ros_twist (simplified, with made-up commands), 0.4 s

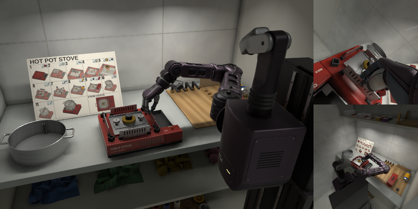R 300 -388 106, 9 1 -100, 95 30 9, 0, tips 12 33 105, 19 46 105, 6 44 106, -9 36 47, -18 35 43. Base. Camera 407 556 643, -13 -87 -47, -99 14 1

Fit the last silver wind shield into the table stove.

twist: {linear: {x: -0.001, y: 0.000, z: -0.019}, angular: {x: 0.00, y: 0.00, z: 0.00}}
gripper: {position: 0.000}
thumb: {thumb_x: 0.000, thumb_y: 0.000, thumb_z: 0.000}
index: {index_x: 0.000, index_y: 0.000, index_z: 0.000}
middle: {middle_x: 0.000, middle_y: 0.000, middle_z: 0.000}
ring: {ring_x: 0.000, ring_y: 0.000, ring_z: 0.000}
little: {little_x: 0.000, little_y: 0.000, little_z: 0.000}
cmd_vel: {linear: {x: 0.000, y: 0.000}, angular: {z: 0.000}}
